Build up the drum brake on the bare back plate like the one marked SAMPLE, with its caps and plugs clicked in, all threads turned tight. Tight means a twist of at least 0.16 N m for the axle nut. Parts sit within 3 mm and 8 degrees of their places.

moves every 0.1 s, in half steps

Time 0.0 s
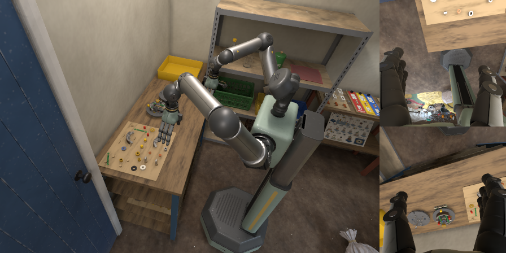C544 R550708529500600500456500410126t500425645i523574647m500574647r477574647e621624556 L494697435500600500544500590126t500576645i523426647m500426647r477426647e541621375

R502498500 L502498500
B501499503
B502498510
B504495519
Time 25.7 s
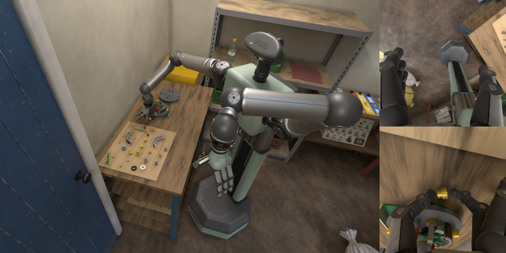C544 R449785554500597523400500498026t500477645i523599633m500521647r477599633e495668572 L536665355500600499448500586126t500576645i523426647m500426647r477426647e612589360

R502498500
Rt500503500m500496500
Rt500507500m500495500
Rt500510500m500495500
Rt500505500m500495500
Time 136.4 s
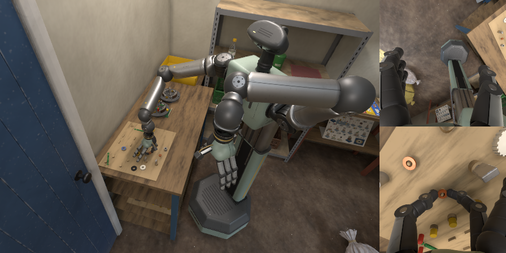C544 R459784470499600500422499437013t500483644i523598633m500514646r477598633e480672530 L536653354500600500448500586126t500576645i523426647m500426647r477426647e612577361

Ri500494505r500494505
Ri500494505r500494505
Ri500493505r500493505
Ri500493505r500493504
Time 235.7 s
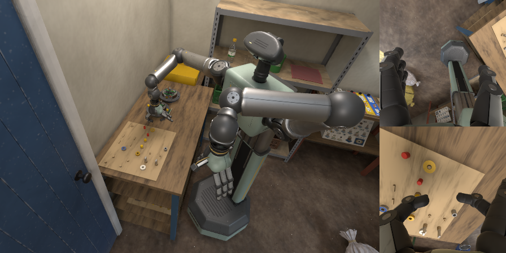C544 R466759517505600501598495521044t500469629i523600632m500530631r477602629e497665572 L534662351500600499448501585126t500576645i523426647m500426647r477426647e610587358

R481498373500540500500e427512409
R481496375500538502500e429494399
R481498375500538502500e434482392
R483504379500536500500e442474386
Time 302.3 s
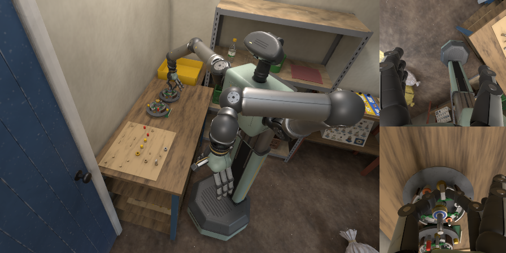C544 R486769642506600499597494476004t500488644i523588640m500510646r477581644e525653593 L534662351500600499448501585126t500576645i523426647m500426647r477426647e610587358

R502504500
R502502500t500509496m500485493r500499500
Rt500503499m500495498
R502500498t500499500m500501500r500501500
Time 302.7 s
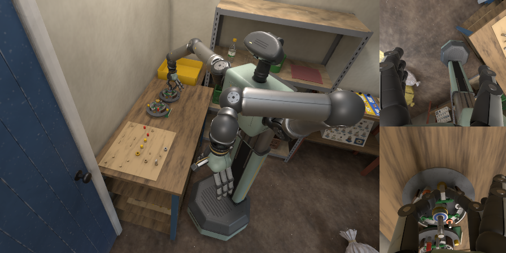C544 R486770642506600499597494476005t500488644i523588640m500511646r477579645e524654592 L534662351500600500448500585126t500576645i523426647m500426647r477426647e610587358

Rr500501500
Rt500499500
Rt500499500m500500499
Rt500497500m500501500
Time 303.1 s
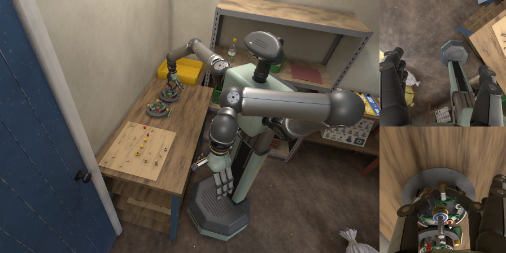C544 R486770642506600499597494476008t500487645i523588640m500513647r477581644e524654592 L534662351500600499448501585126t500576645i523426647m500426647r477426647e610587358

Rm500502500
hold
Rm500501500
hold
hold
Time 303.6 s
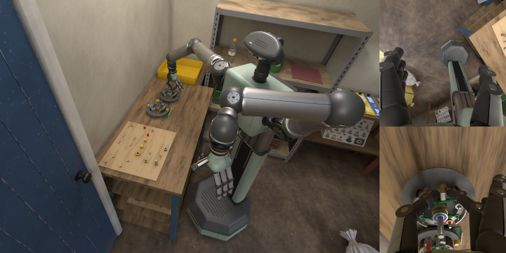C544 R486770642506600499597494476012t500485644i523588640m500514646r477581644e524654592 L534662351500600499448500585126t500576645i523426647m500426647r477426647e610587358

R502490500
R502480498t500497500m500501500
R504464496t500495500i500506496m500504500r500509495
R505446492t500496500r500512493
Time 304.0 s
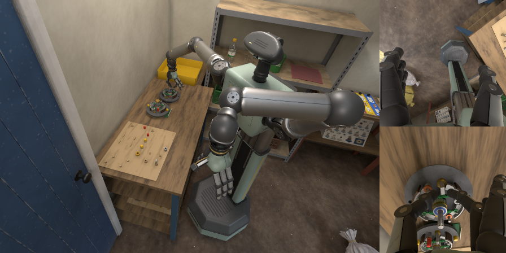C544 R486765642506600499597494476016t500482645i523590639m500516646r477585643e526652593 L534662351500600499448501585126t500576645i523426647m500426647r477426647e610587358

R502436478i500511492r500512492e533472510
R499434462r500509493
R497446434i500507494m500501500r500508494
R498462410i500507494r500510492
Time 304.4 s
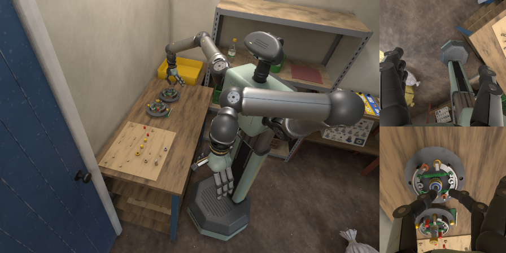C544 R486753630506600499597494476020t500480645i523597634m500518647r477597634e535644596 L534662351500600499448501585126t500576645i523426647m500426647r477426647e610587358

R492480392i500504497
R491492378i500504496
R493498372i500503497r500503497e518504505
R493498372i500502498
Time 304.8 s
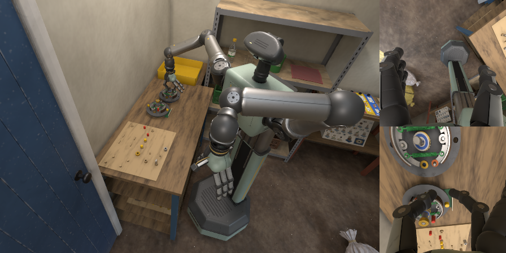C544 R484751607506600499597494476020t500480645i523601631m500518647r477600631e542641597 L534662351500600499448501585126t500576645i523426647m500426647r477426647e610587358

R493498374500502502500
R495500374
R493498372
R493498372e466524496
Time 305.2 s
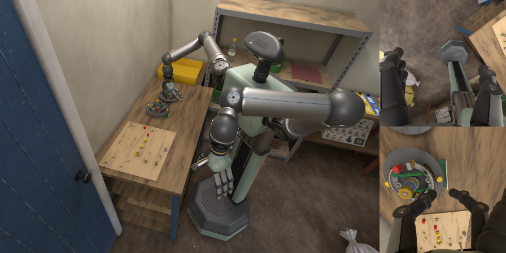C544 R481752575505600500597495475020t500480645i523602629m500518647r477601631e539642597 L534662351500600499448501585126t500576645i523426647m500426647r477426647e610587358

R493500372500500502500
R491500372
R493498372
R493498372500500502500
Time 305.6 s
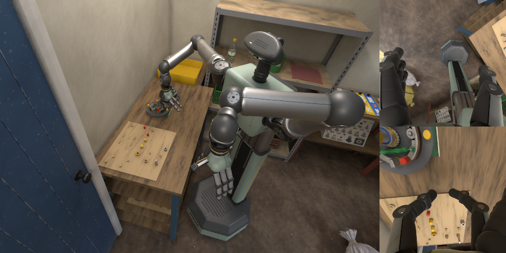C544 R479752547503600500597497475020t500480645i523602629m500518647r477601631e527648594 L534662351500600499448501585126t500576645i523426647m500426647r477426647e610587358

R493498374
R495498374500502502500
R495498374
R493498372
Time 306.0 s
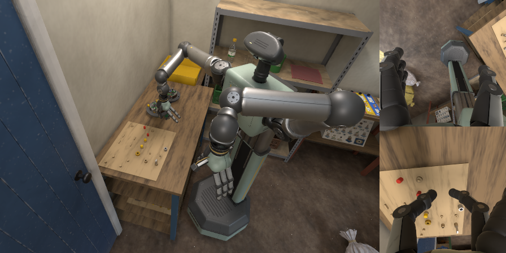C544 R477752518502600500597498474020t500480645i523602629m500518647r477601631e508656583 L534662351500600499448501585126t500576645i523426647m500426647r477426647e610587358

R493498372500500502500
R493498374e409524402
R495498372e412502392
R493498372e417486378
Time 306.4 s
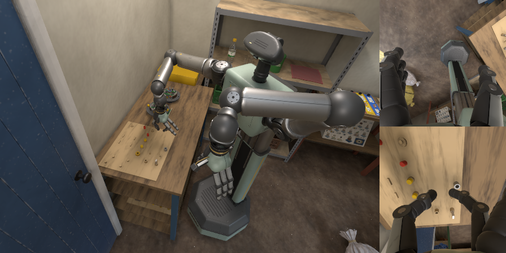C544 R475753493501600500597499474020t500480645i523602629m500518647r477601631e488662562 L534662351500600499448501585126t500576645i523426647m500426647r477426647e610587358

R495508374e426470369
R493518376500500502500e438464362
R493532382e454482363
R494544392e471510378
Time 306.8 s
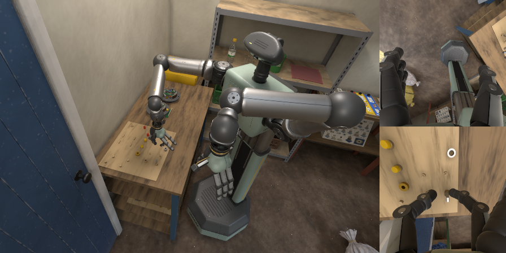C544 R473759463500600501597500474020t500480645i523602629m500518647r477601631e475656533 L534662350500600499448500585126t500576645i523426647m500426647r477426647e611587358

R496550410e485528401
R499546434500500500500e494532422
R499530460e499522452
R501516480e500514474
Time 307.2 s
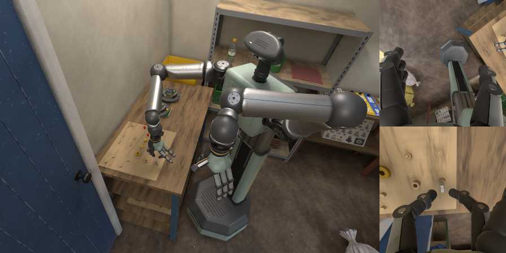C544 R473767450501600501597500474020t500480645i523602629m500518647r477601631e473661515 L534663350500600500448500585126t500576645i523426647m500426647r477426647e611586357

R502504494e499502488
R502500498e500500496
hold
hold
hold
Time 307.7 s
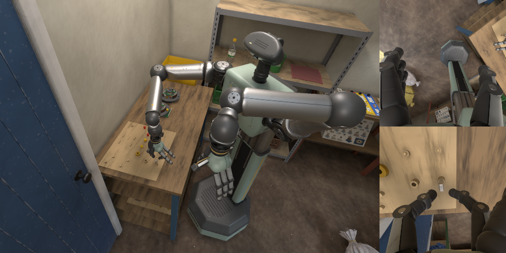C544 R473768449500600500597500474020t500480645i523602629m500518647r477601631e473662514 L534662350500600500448500585126t500576645i523426647m500426647r477426647e611587358

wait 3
R500498504
hold
hold
R502500502
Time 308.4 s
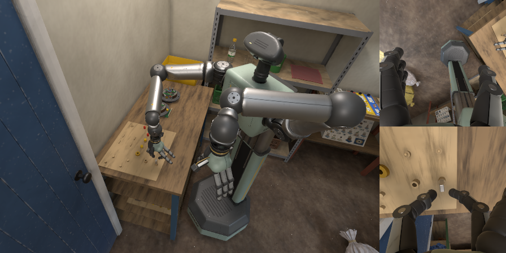C544 R473768449500600501597500474020t500480645i523602629m500518647r477601631e473662514 L534662350500600500448500585126t500576645i523426647m500426647r477426647e611587358

hold
hold
R500504500500502502500
R498512500
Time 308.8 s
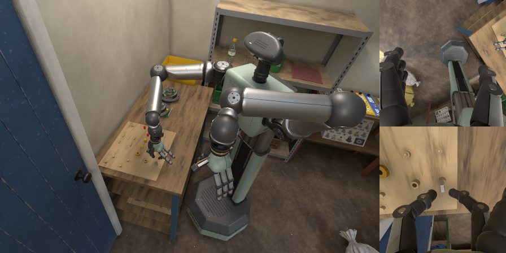C544 R472769449500600501596501473020t500480645i523602629m500518647r477601631e473662514 L534662350500600500448500585126t500576645i523426647m500426647r477426647e611587358

R500520500
R500522500
R502520502
R502516500498500500500
